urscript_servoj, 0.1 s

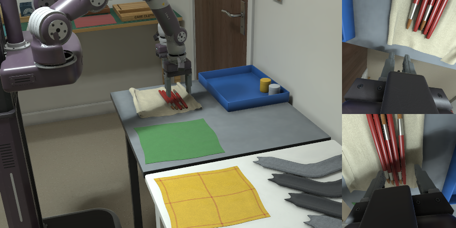R joints -21 63 5 83 1 28 -75, 496 -16 50, 1 1 -100, 100 9 1, 70. L joints -2 56 13 84 2 26 -85, 510 171 60, 1 -2 -100, -100 -10 -1, 22. Torso joints 772. Base. Camera 70 -1647 766, 21 88 -43, 97 -25 -5
servoj([-0.3743, 1.1023, 0.0878, 1.4450, 0.0200, 0.4934, -1.3055]) # right
rq_move(64) # right
servoj([-0.0331, 0.9730, 0.2254, 1.4721, 0.0401, 0.4597, -1.4776]) # left
rq_move(194) # left
set_torso([0.772])
set_base([0.000, 0.000, 0.0000])

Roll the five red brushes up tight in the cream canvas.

servoj([-0.4199, 1.1105, 0.0918, 1.4384, 0.0207, 0.4902, -1.2620]) # right
rq_move(45) # right
servoj([-0.0225, 0.9638, 0.2283, 1.4806, 0.0388, 0.4581, -1.4866]) # left
